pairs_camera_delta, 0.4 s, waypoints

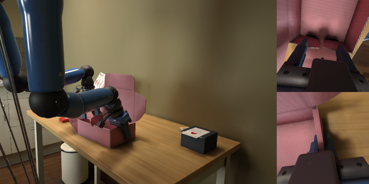R -56 200 964, 30 85 44, 76 7 -64, 14. L -248 119 1092, 8 99 8, -65 12 -75, 72. Base. Camera 390, 3 -99 -16

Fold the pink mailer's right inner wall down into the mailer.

R: position x=+1 y=+13 z=+0 rotation rx=-1.3 ry=+0.2 rz=-1.1 grip=-3 | L: position x=+0 y=+1 z=+1 | base forward=+0 left=+0 turn_left=+0.0
